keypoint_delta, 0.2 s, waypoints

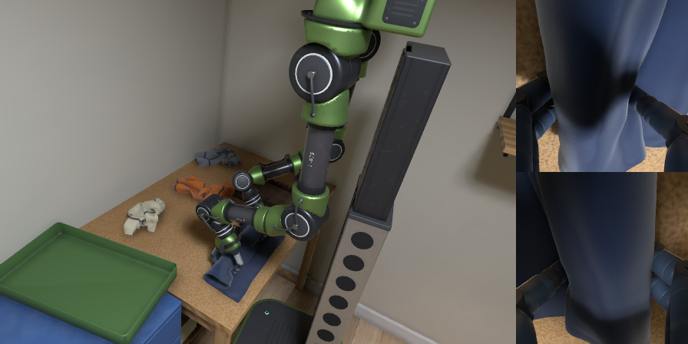R 101 918 1016, 5 100 -3, -87 6 49, 40, tips 0 -32 145, 12 24 146, -12 25 146. L 9 918 838, 5 100 -3, 87 -6 -49, 35, tips 0 27 145, 12 -26 146, -12 -25 146. Base. Camera 939, 7 52 85, 99 -13 0

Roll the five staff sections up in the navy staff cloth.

R497501502496500502504499498t500501500i500498500m500499500 L496500502496501503504500499t500498500i500501500m500502500 B500500500
